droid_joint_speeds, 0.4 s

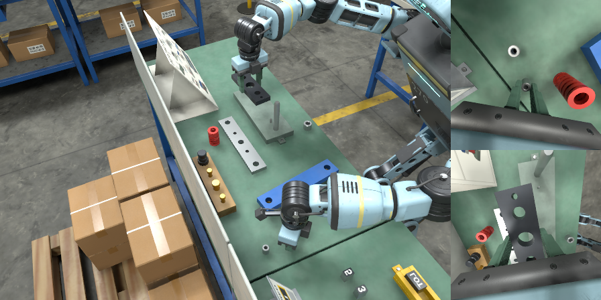R joints 138 21 -107 54 -70 93 -76, 654 -215 1024, 0 0 -100, -96 -28 0, 56. L joints 121 30 -100 50 97 -84 -14, 672 316 882, 1 1 -100, -56 -83 -1, 18. Torso joints 382. Base. Camera 878 765 1811, -8 -67 -74, -98 19 -7

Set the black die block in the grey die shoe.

[-0.24, 0.08, -0.13, 0.07, -0.06, -0.32, 0.12, 0.58, 0.01, 0.00, 0.00, 0.01, 0.00, 0.00, 0.00, 1.00, -0.002, 0.000, 0.000, 0.000]
